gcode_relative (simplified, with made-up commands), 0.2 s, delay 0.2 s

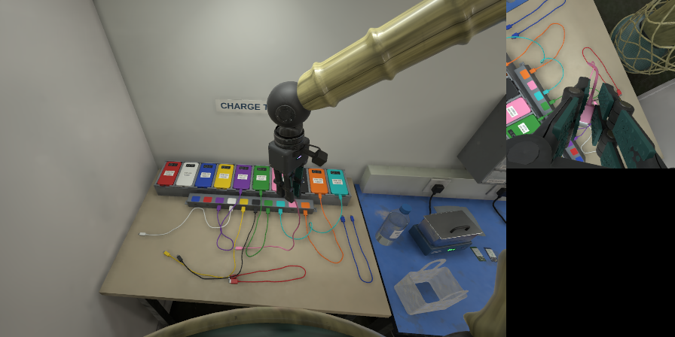R 507 -183 1200, -11 -7 -99, -51 86 0, 14. Base. Camera 130 -17 1675, 70 -14 -70, -19 -98 0

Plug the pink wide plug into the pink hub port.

G91 G1 X6.2 Y4.4 Z21.1 A0.1 B-0.1 C-13.3 S0.0
